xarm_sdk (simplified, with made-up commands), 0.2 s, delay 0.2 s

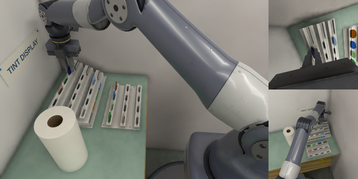R 599 -375 104, -1 1 -100, -100 1 1, 12. Base. Camera 317 182 563, 2 -71 -71, -100 -6 3
arm.set_servo_cartesian([599.0, -374.6, 104.5, 179.5, 0.5, -90.7])
arm.set_gripper_position(89)
base.move(0.0, 0.0, 0.0)

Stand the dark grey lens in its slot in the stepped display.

arm.set_servo_cartesian([597.1, -374.0, 121.2, 179.9, 0.5, -90.7])
arm.set_gripper_position(177)
